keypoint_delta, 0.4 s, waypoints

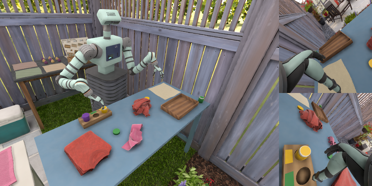R -280 644 815, -1 100 0, 98 0 -20, 69, tips 13 -1 104, 18 80 105, 3 80 106. L 201 568 1224, 0 100 0, -83 0 55, 81, tips 13 10 103, 18 -89 104, 3 -90 105. Base. Camera 775, 2 53 85, 100 -4 0

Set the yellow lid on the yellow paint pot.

R641499582496501497507500503t500500500i500500500m500500500 L500500500500500500500499500
